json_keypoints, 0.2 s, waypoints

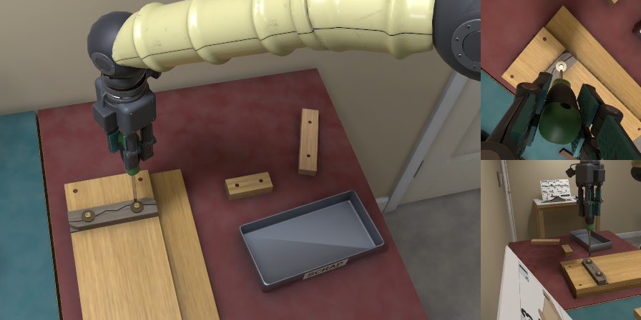R 809 14 249, 0 0 -100, -100 -4 0, 31. Base. Camera 274 316 1099, 39 -41 -82, -64 -77 8
{"arm": {"points": [808.1, 14.0, 369.0, 834.1, 15.4, 249.1, 783.0, 13.4, 248.8]}, "base": [0.0, 0.0, 0.000]}

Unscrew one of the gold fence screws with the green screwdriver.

{"arm": {"points": [808.3, 11.3, 347.0, 818.8, 10.7, 227.0, 798.8, 12.4, 226.9]}, "base": [0.3, 0.0, 0.000]}
